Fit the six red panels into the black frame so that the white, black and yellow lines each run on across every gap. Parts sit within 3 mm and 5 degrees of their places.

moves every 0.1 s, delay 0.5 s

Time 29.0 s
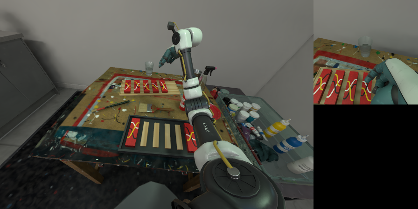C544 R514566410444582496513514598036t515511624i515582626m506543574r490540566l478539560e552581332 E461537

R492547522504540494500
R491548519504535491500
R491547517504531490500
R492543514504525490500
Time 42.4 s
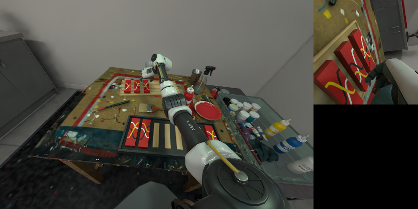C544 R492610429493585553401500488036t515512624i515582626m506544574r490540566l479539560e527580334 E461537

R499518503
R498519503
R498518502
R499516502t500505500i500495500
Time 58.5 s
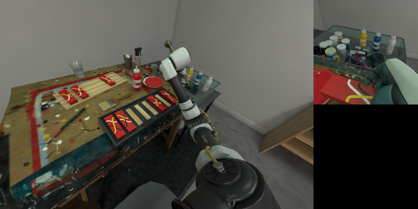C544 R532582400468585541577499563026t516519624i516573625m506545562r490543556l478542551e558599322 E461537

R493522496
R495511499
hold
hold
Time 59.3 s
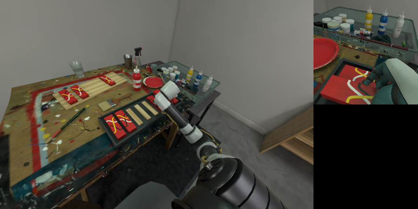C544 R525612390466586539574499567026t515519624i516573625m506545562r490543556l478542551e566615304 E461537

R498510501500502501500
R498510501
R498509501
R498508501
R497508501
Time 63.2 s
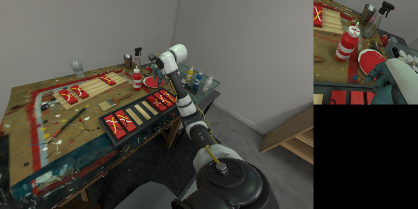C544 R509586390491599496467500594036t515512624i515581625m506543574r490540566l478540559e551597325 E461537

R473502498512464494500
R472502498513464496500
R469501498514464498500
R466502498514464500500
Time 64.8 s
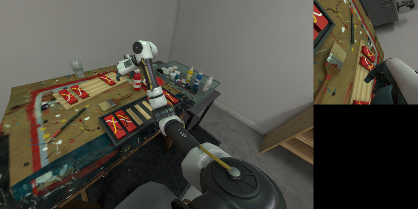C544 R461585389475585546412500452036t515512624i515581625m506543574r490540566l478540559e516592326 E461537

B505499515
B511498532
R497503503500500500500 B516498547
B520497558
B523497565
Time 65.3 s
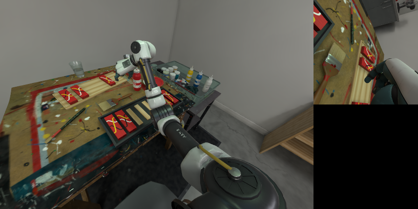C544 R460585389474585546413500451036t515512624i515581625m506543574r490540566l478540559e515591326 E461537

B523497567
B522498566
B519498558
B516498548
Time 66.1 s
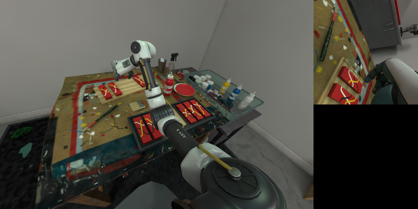C544 R460585389474585546413500451036t515512624i515581625m506543574r490540566l478540559e515591326 E461537

hold
hold
hold
hold
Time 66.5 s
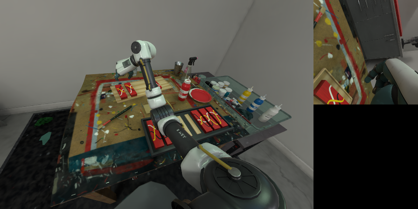C544 R460585389474585546413500451036t515512624i515581625m506543574r490540566l478540559e516592325 E461537

hold
R496505504
R493510509
R487518516
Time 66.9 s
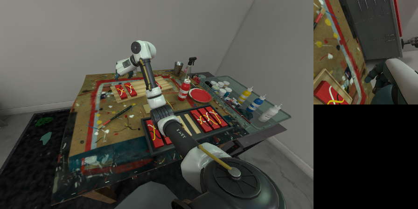C544 R460585389474585546413500451036t515512624i515581625m506543574r490540566l478540559e515592326 E461537

R482525522
R478534528500499500500
R477539529
R480540526
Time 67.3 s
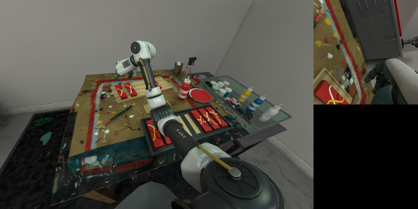C544 R459586390474585546413500451036t515512624i515581625m506543574r490540566l478540559e515592326 E461537

R484538521
R490530514
R493520508
R496510505
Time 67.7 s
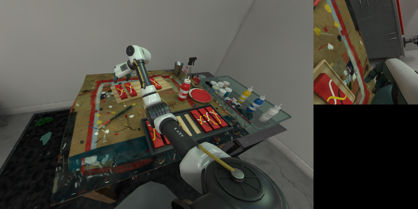C544 R453596399474585546413500451036t515512624i515581625m506543574r490540566l478540559e510588326 E461537

hold
hold
hold
hold
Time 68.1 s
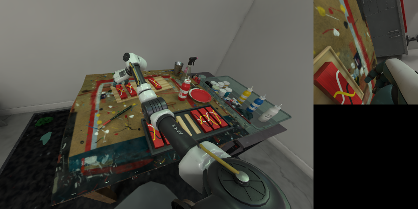C544 R448609406474585546413500450036t515512624i515581625m506543574r490540566l478540559e505582327 E461537

R498502502
R498503503
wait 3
R498506502
R497512503
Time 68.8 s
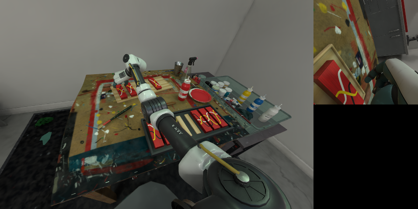C544 R448610406474585546413500451036t515512624i515581625m506543574r490540566l478540559e505581327 E461537

R497518503
R497518503
R498517502
R498515502t500505500i500495500
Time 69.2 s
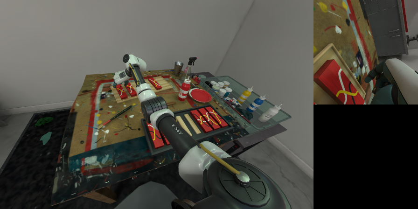C544 R448611406474585546413500451036t515512624i515581625m506543574r490540566l478540559e505581327 E461537

R498512502
R498508502i500495500
R498505502t500504500i500495500
hold
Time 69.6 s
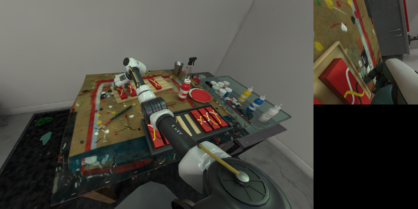C544 R448616407474585546413500451036t515512624i515581625m506543574r490540566l478540559e505582327 E461537

Rt500504500i500496500
hold
Rt500510498i501490498m500500497r500501498l501500499
Rt501517497i502483497r500500497l501500497
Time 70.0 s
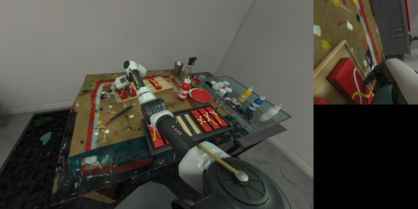C544 R448620407474585546413500451029t516516624i515576625m506543574r490540566l478540559e505583326 E461537

Rt501518496i502482496m500500497
Rt501519496i502481496m500500497r500500497
Rm500500497r500500497l500500498
Rm500500497l500500498
Rm500500497r500500497l500500498
R498498503m500500497l500501498
R498493503
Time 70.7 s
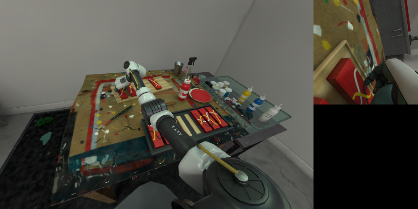C544 R448620407474585546413500451025t515519624i515573625m506543571r490540563l479540557e505583326 E461537

R498481502m500500497r500501498l500501498
R499468501
R504456499500499500500
R511449494m500501499r499501499l500501499
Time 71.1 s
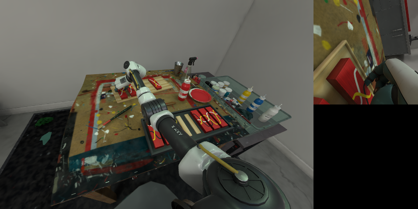C544 R448620407474585546413500451025t515519624i515573625m506544568r490540560l479540554e505583326 E461537

R521449488500498500500
R531456481500497500500
R540467477499496499500m500501499r500501499
R546475473499495499500
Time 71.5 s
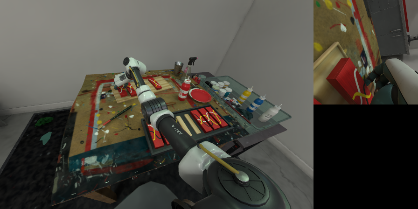C544 R448613406474585546413500451025t515519624i515573625m506544564r491541558l478541552e505582327 E461537

R549483471499495500500
R551490469499495500500
R549495470499495500500
R544499472499495500500
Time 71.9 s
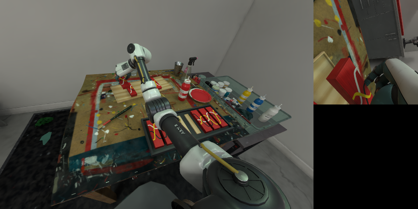C544 R456593402472584546414500449025t515519624i515573625m506544563r490541557l478542551e511584328 E461537

R534501478499496500500
R522501485499497500500
R511501492
hold
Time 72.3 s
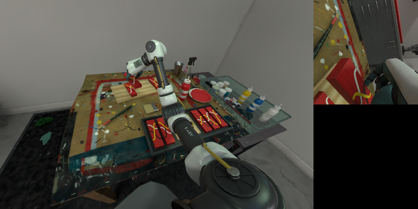C544 R475584390470584544417500444026t515519624i515573625m506545562r490542556l478542551e531591329 E461537

hold
hold
B499500496
B494501484
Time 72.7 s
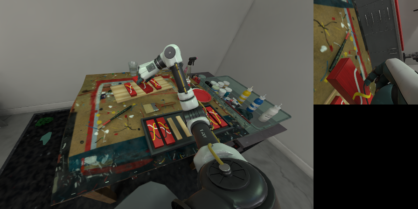C544 R490583381468584543420500439026t515519624i515573625m506545562r490542556l478542551e554592327 E461537

B489503468
B484505453
B480506441
B478506435
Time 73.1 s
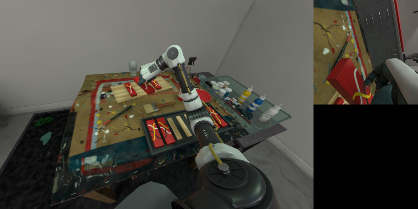C544 R491583380467585542421500439026t515519624i515573625m506545562r490542556l478542551e557591327 E461537

R498502502 B477506433
B479506437
B482505445
B486504457
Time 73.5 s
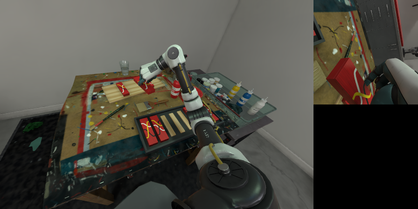C544 R491583379467585542421500439026t515519624i515573625m506545562r490542556l478542551e558591326 E461537

B491503473
hold
R497501502500500499500
hold
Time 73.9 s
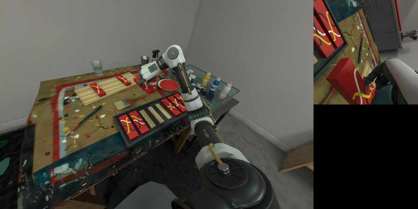C544 R491583380467585542421500439026t515519624i515573625m506545562r490542556l478542551e556591327 E461537

hold
hold
hold
hold
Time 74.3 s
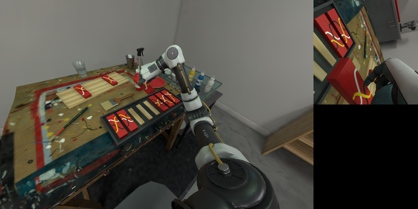C544 R491583380467584542421500439026t515519624i515573625m506545562r490542556l478542551e556591328 E461537

hold
R501505499
R505510496500499500500
R512520492
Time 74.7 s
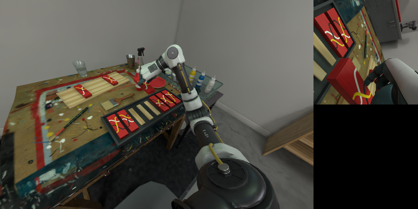C544 R491583380468585542421500439026t515519624i515573625m506545562r490542556l478542551e557591327 E461537

R518528489499498501500
R522538486499497501500
R522544486
R517545489500498500500
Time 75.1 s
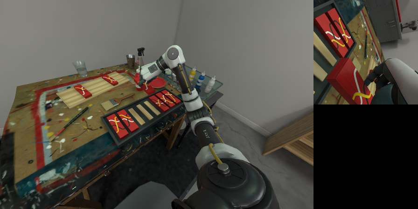C544 R492584379468585542421500439026t515519624i515573625m506545562r490542556l478542551e557591327 E461537

R512540492500498500500
R506530496
R502520499
R499510502
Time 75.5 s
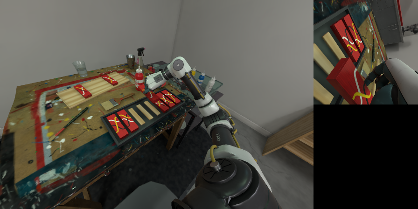C544 R500596374466585541423499437026t515519624i515573625m506545562r490542556l478542551e575588320 E461537

hold
hold
hold
hold
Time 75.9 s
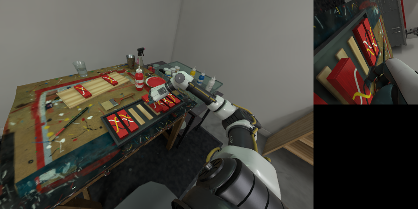C544 R505610370465585540424499435026t515519624i515573625m506545562r490542556l478542551e590578313 E461537

hold
hold
R496501502
hold
hold
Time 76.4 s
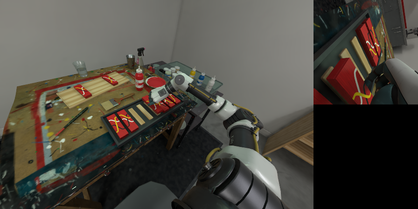C544 R506612370465585540424499435026t515519624i515573625m506545562r490542556l478542551e591578313 E461537

R496501503
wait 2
R496504503499499500500
R496507504
R496510504
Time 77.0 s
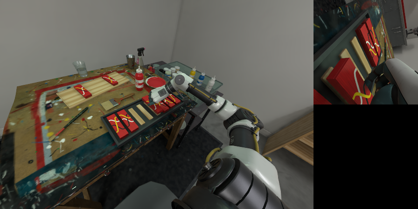C544 R505612370465585540424499435026t515519624i515573625m506545562r490542556l478542551e591578313 E461537

R497510504
R497510503
R497510502
R497510502
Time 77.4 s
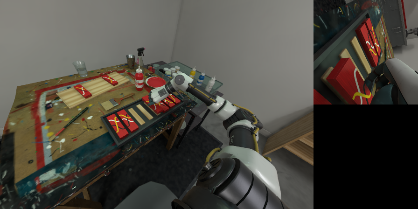C544 R505612370465585540424499435026t515519624i515573625m506545562r490542556l478542551e591579313 E461537

R497509502
R497508503
R497507503
R497505502
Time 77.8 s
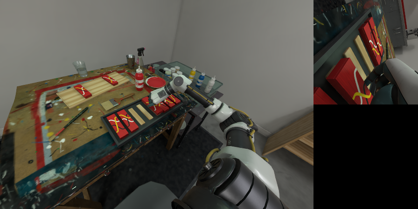C544 R505615370464585539424498434026t515519624i515573625m506545562r490542556l478542551e589582312 E461537

hold
Rt502519496r500501499
hold
hold
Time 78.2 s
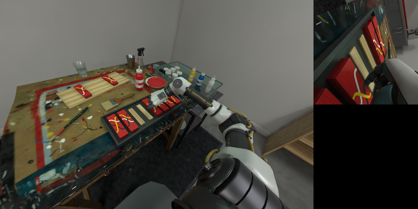C544 R505619370464585539424498435026t515519624i515573625m506545562r490542556l478542551e589584312 E461537

Rt501509499i501490499
Rt499500500i500500501r500499500
Rt500498500i500502500
Rt500498500
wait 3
